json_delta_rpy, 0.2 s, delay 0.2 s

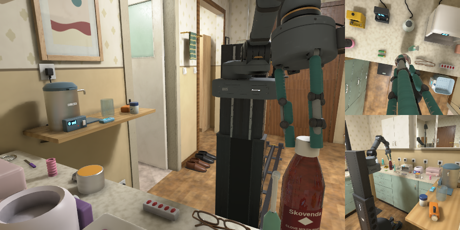R 691 279 252, 31 13 -94, 78 -60 17, 36. Camera 1109 259 378, -84 -49 -22, -50 87 -2

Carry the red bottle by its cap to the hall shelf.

{"arm": {"position": {"x": -26.5, "y": -5.6, "z": 17.6}, "rotation": {"roll": -0.4, "pitch": 0.3, "yaw": 1.0}, "grip": 0.16}}
